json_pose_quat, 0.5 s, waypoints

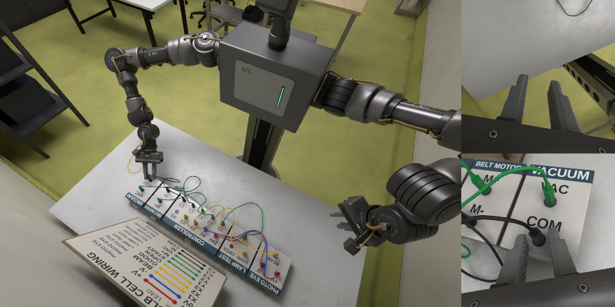R 518 -324 70, 63 32 -71, 44 -90 -1, 26. L 408 396 349, -19 -20 -96, -51 -82 27, 26. Base. Camera 708 188 946, -48 -24 -84, -50 87 3
{"right": {"position": [0.518, -0.324, 0.070], "rotation": [0.091, -0.900, -0.206, -0.373], "gripper": 0.026}, "left": {"position": [0.408, 0.396, 0.349], "rotation": [0.126, 0.951, -0.274, -0.063], "gripper": 0.026}, "base": [0.000, 0.000, 0.000]}

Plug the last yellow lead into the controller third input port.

{"right": {"position": [0.496, -0.335, 0.105], "rotation": [0.090, -0.901, -0.207, -0.371]}, "left": {"rotation": [0.127, 0.951, -0.275, -0.059]}}
